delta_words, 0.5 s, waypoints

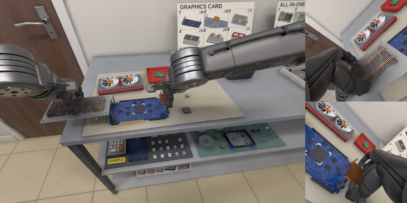R 48 322 332, 1 100 0, -14 0 99, 24, tips 13 14 91, 14 64 91, 5 38 53, -9 36 47, -18 35 43. L -235 296 286, 1 100 0, 15 0 -99, 53, tips 13 -6 105, 20 -72 105, 6 -72 106, -9 -36 47, -18 -35 43. Base. Camera 386, 0 71 71, 100 0 0

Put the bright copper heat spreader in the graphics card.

R left 98 down 17 away 1 tipaway 0 close 15t500507499i501493498m500500500r500500500l500500500 L up 1 tipaway 0 close 15t500485499i499508500m500509499r500501500l500500500 B500500500
